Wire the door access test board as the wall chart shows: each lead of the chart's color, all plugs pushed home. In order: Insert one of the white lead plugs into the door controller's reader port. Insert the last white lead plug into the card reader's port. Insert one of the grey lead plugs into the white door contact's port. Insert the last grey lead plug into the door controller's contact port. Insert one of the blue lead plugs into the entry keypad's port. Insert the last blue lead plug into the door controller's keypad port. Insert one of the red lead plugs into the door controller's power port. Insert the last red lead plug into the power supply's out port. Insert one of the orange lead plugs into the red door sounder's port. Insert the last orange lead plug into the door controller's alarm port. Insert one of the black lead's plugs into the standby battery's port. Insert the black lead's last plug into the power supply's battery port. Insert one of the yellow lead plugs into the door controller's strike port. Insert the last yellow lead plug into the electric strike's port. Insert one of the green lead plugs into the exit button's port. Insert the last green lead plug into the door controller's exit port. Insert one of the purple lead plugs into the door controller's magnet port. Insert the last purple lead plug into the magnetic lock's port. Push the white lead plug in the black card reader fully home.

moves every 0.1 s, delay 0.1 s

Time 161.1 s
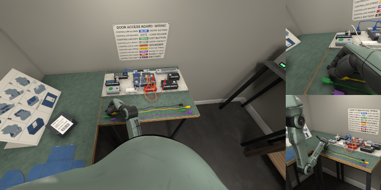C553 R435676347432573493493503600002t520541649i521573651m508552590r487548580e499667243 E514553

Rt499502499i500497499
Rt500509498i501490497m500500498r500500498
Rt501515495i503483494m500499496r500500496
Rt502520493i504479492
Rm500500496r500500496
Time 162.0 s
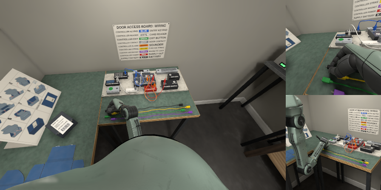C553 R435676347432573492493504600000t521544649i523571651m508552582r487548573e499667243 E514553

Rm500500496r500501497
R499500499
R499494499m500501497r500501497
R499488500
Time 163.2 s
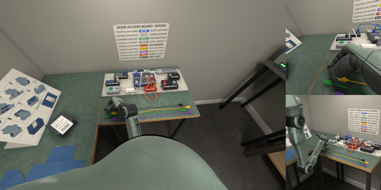C553 R435671347432573492493504600000t520543649i521571651m508554576r486551568e499667246 E514553

R501468501500500498500
R506457505501499493500t502512497i502488496
R512454510502499489500t502514496i502486495
R523462518503499487500t503516495i503484494
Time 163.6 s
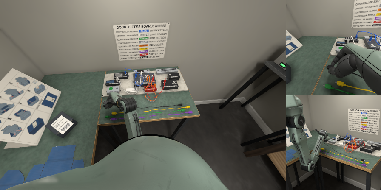C553 R438654349439579493493503600000t520543649i521571651m508554576r486551568e495666259 E514553

R534474525502499486500t503518494i503482494
R540483529502498485500t502520493i503481493
R542487530502498485500t502520493i503480493
R542489529502499486500
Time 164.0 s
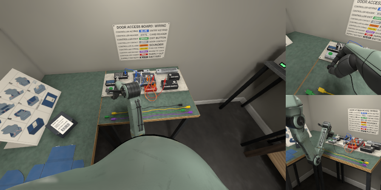C553 R455646360457590495491501600000t520544649i521571651m508554576r486551568e494661278 E514553

R541490529503500486500t503520493
R541490529503499485500
R541490529503499485500
R541491530503500486500
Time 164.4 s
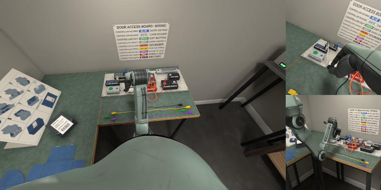C553 R475642373477597498490499599000t520544649i521571651m508554576r486551568e497655292 E514553

R541491530503500486500
R540491529503499486500
R540491528503499486500
R540491529503499485500
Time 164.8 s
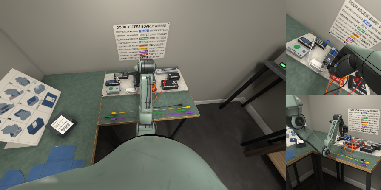C553 R494638386498600502488498599000t520544649i521571651m508554576r486551568e502648302 E514553

R540491529503499485500
R540491529503500486500
R540492529504500486500
R541492529504499486500
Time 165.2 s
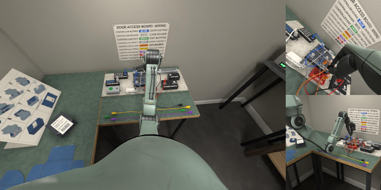C553 R513634399519598505487497599000t520544649i521571651m508554576r486551568e505642310 E514553

R540492529503499486500
R540492529503499485500
R540493529504499485500
R540493530504499486500
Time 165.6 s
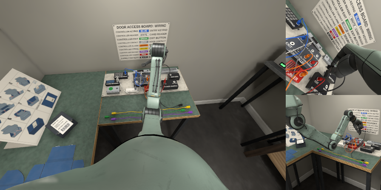C553 R529631411537593508485498599000t520544649i521571651m508554576r486551568e509637315 E514553

R541494529504499486500
R540502529504499485500
R537512527504499485500
R527529520504499486500
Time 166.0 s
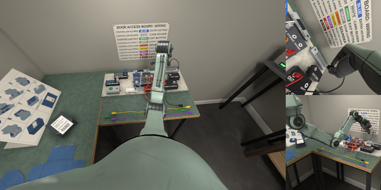C553 R551631425558581512483498599000t520544649i521571651m508554576r486551568e514631319 E514553

R516543512504498486500
R506546506504498488500
R501541503503499491500
R499533501
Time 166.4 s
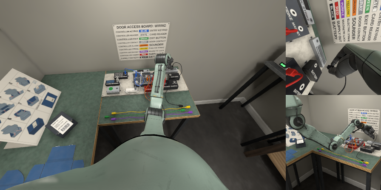C553 R556648429570570515481497598000t520544649i521571651m508554576r486551568e512639312 E514553

R499525500
R500515500t503517494i503482493
R500506500t502511497i502488496r500500499
Rt502509498i502490497
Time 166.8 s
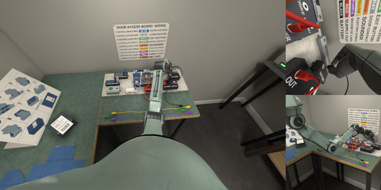C553 R556655429571569516481497598000t521543649i521571651m508554576r486552568e511641310 E514553

Rt502509497
hold
hold
R500503500500500499500
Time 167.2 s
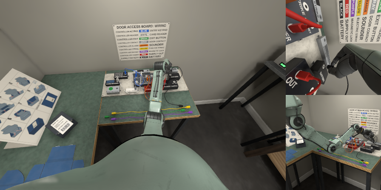C553 R556655429571569516481497598000t521543649i522571651m508554576r486551567e511641310 E514553

R499506500
R499507499500500499500
R500506499
R501505499
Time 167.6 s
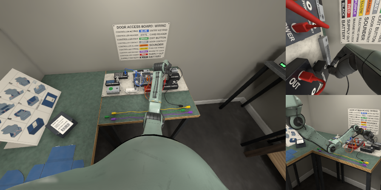C553 R556658429572568516481497598000t521543649i522571651m508554576r486551567e511642309 E514553

R501504499t501511497i501488496
R501504499t502513496i502486495r500500501
R501504499t502515495i502484494
R501504500t502518495i503482494
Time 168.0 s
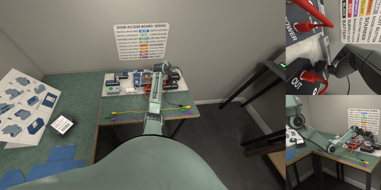C553 R556658429572567517481496598000t521543649i521571650m508554576r486551567e511642309 E514553

Rt502520494i503481493
Rt503521493i504479492
Ri504478492
Rt504524491i504475490
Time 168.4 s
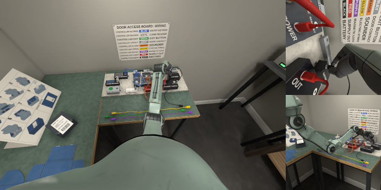C553 R556659429572567517481496598000t520544649i522571651m508554576r486551568e511642309 E514553

R502504499t505528488i505471487
R502505499i506470487
R502506499
R502507499
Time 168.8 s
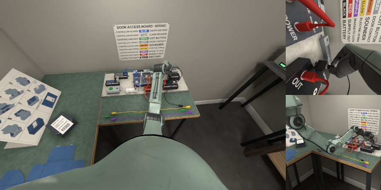C553 R556659429572567517481496598000t520545648i521571650m508554576r486551568e511643309 E514553

R503508498
R503510498
R504512498
R504513497
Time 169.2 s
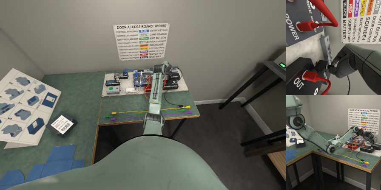C553 R557660429572567518480495598000t520545648i521571650m508554576r486551568e511643309 E514553

hold
R504511498
hold
hold
R501505500t503514496i503484495
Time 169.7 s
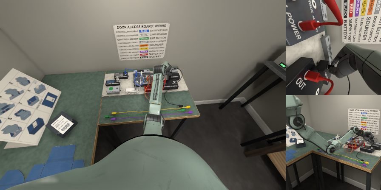C553 R557661428572567518480495598000t520545648i521571651m508554576r486551568e511643308 E514553

R500501501t500499500i500499500
R500501500i500501500
hold
Rt500500499i500500499
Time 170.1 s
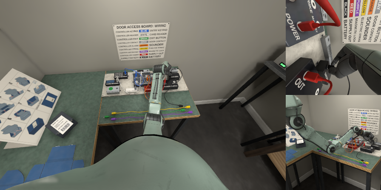C553 R556661428572568517481497598002t520543649i521573651m508554576r486551568e510643308 E514553

Rt500499500i500500499
Rt500495500i499504499m500500501r500500501
R499498500t500492500i499506499m500500502r500498505
R492492498t500493500m500499508r500499506
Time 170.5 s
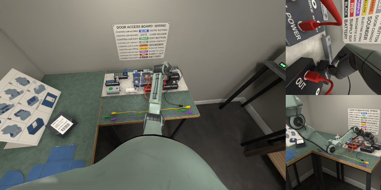C553 R556661428572568516481497598007t520539648i521577650m508554577r486551569e510643308 E514553

R486484496i500501500m500499505r500499506
R484475491500503499500m500499509r501499506
R487470484499505499500r501499505
R496480470499507498500m500500506r500499504
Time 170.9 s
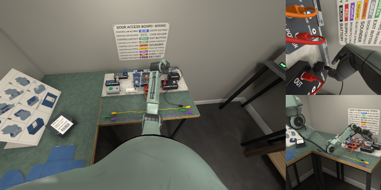C553 R551652425573567515483497599011t520535648i521579650m508552585r486549576e508643308 E514553

R504494457498509498500i500499500
R508504451498510498500m500500502
R508508451498510497500
R508512451498510497500
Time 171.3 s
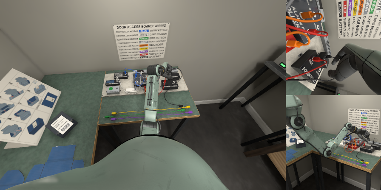C553 R552650403576565503497499600011t520535648i521578650m508552589r486549579e505652297 E514553

R508512451498510497500
R509512451498510497500
R509512450497510497500
R508512451497510498500
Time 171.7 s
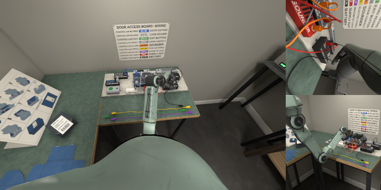C553 R556655381578562491511501599011t520535648i521578650m508552589r486549579e503659282 E514553

R508514452498510498500
R508518456498509497500
R508522464498508497500
R508524478498506498500
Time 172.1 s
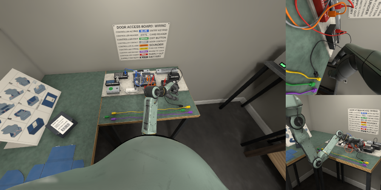C553 R559661364578559482522502598011t520535648i521578650m508552589r486549579e502663271 E514553

R507524490
R504516497
R502508499
hold
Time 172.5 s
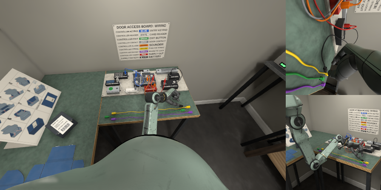C553 R561669359578558478526503597011t520535648i521578650m508552589r486549579e502665264 E514553

hold
hold
R507506498
R513512495t500504499i500496499m500500499
R513513495t500500501i500499500m499500500
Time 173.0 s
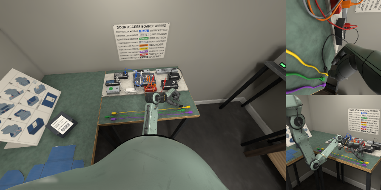C553 R563671358578558478526503597011t520535648i521578650m508552589r486549579e502665262 E514553

R509512497t500502500i500498500
R505511499t501507499i501494499m500500498r500500498
R503509499t500501500i500501500m500500501r500500501
Rt500498500i500502500
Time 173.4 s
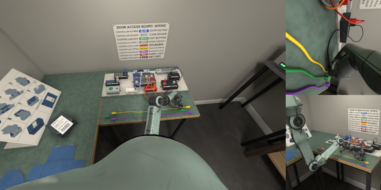C553 R567676357578558477526503597005t520539648i521573649m508552588r486549578e502666260 E514553

Ri499504501
R501503500500500500500t500496501
Ri499503501
Rt501498501i500502501
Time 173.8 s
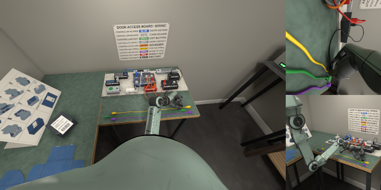C553 R567677357578558478526502597006t519538648i521575649m508552590r486549580e502666260 E514553

Rt501503501i500498501
Rt501504500
Rt501505500i501496500
Rt501507500i501494500
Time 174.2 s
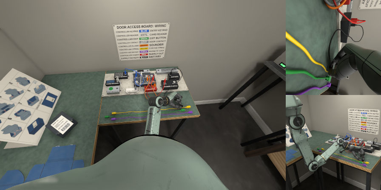C553 R567677358578558478526502597005t518538649i521574651m508552590r486549580e503666260 E514553

Ri501493500
R501503499t501507500i501493500
Rt501507498i501492498m500500499r500500499
Rt502516495i503484495m500500497r500500497
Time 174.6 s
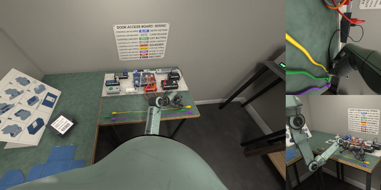C553 R567676358579558478525502597001t518542650i521571652m508552590r486549580e503666260 E514553

Rt503523492i504477491m500499496r500500496
Rt503524492i504475491m500500496
Rt504523492m500500496r500500497
Rm500500496r500500497
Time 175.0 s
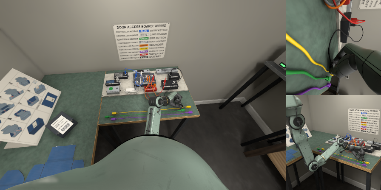C553 R567676358579558478525502597000t517544649i521571651m508552586r486549576e502666260 E514553

Rm500500496r500500497
Rm500500496r500501497
Rm500500496r500501497
R501502499
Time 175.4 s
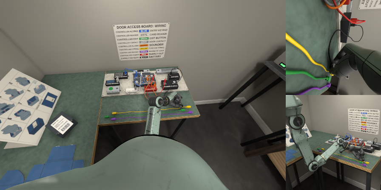C553 R567676358579558478525502597000t517544649i521571652m508552581r486549573e503666260 E514553

R501497499m500501497r500501497
R501491499
R500486500t504520493i504478492m500501498r500501497
R500486500t504514496i503484495m500501498r500501498
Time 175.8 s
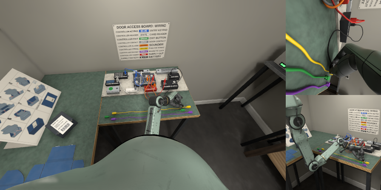C553 R567675357578558478525503597000t517544649i521570651m508553577r486550569e502666260 E514553

R500491500t503512497i502486496
hold
R500499500
hold
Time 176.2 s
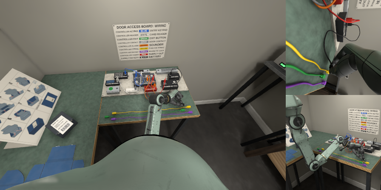C553 R567671357578558478526503597000t517543650i521570652m508554575r486551567e503665262 E514553

hold
hold
R500487504
R500474508501501502500
R500474512502501509500t503515495
